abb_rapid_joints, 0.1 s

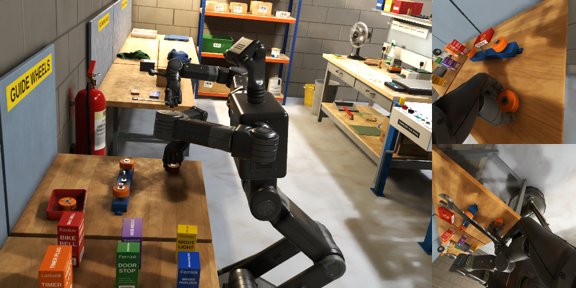R joints 59 100 -46 105 -30 87 -81, 337 -332 225, -1 100 0, 0 0 -100, 0, tips 16 39 123, 17 50 125, 6 45 63, -10 43 56, -22 42 51. L joints 98 -21 -99 96 77 -115 159, 312 -132 21, 0 0 -100, -72 -69 0, 34, tips 15 -12 124, 15 -79 126, 6 -44 74, -10 -40 66, -21 -39 59. Torso joints 213. Base. Camera 372 1543 782, -12 -92 -36, -99 10 10
T_ROB_R: MoveAbsJ [59.1,99.6,-45.7,105.5,-30.3,86.5,-81.1], vmax, fine, tool0;
T_ROB_R: g_MoveTo 0.0;
T_ROB_R: Set_thumb [16.0,39.4,123.2];
T_ROB_R: Set_index [16.8,49.9,125.1];
T_ROB_R: Set_middle [6.4,44.6,62.9];
T_ROB_R: Set_ring [-10.0,43.0,56.0];
T_ROB_R: Set_little [-22.1,42.1,50.6];
T_ROB_L: MoveAbsJ [97.6,-21.3,-99.2,95.5,76.9,-115.0,158.9], vmax, fine, tool0;
T_ROB_L: g_MoveTo 33.9;
T_ROB_L: Set_thumb [15.0,-12.2,124.5];
T_ROB_L: Set_index [14.8,-78.6,125.7];
T_ROB_L: Set_middle [6.3,-43.5,73.7];
T_ROB_L: Set_ring [-9.7,-40.4,65.6];
T_ROB_L: Set_little [-21.5,-39.0,59.4];
Set_torso [212.9];
Set_base [0.0,0.0,0.0];

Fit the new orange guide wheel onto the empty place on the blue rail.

T_ROB_R: MoveAbsJ [59.1,99.6,-45.7,105.5,-30.4,86.4,-81.2], vmax, fine, tool0;
T_ROB_R: Set_thumb [18.8,68.4,109.1];
T_ROB_R: Set_index [23.1,20.4,108.9];
T_ROB_R: Set_middle [6.5,44.1,63.2];
T_ROB_R: Set_ring [-10.2,42.4,55.9];
T_ROB_R: Set_little [-21.7,42.1,50.5];
T_ROB_L: g_MoveTo 17.9;
T_ROB_L: Set_thumb [15.9,-29.2,122.5];
T_ROB_L: Set_index [16.8,-64.6,123.7];
T_ROB_L: Set_middle [6.3,-43.5,71.0];
T_ROB_L: Set_ring [-9.7,-40.4,62.9];
T_ROB_L: Set_little [-20.5,-40.0,56.4];
Set_base [-0.1,0.0,0.0];
